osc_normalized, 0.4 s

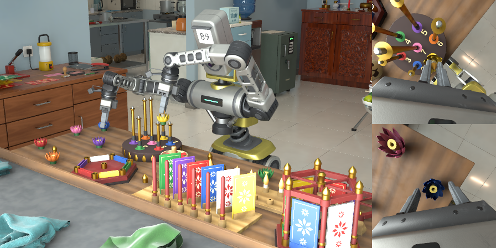R 330 -457 38, 14 -15 -98, -73 -68 0, 70. L 308 -93 161, 11 -20 -97, -88 -47 0, 15. Base. Camera 1665 1308 680, -70 -66 -29, -68 73 -1

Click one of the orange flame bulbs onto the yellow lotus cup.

[0.007, -0.005, -0.042, 0.000, 0.000, 0.000, -0.27, -0.002, -0.005, 0.034, 0.000, 0.000, 0.000, 1.00, 0.000, 0.000, 0.000]
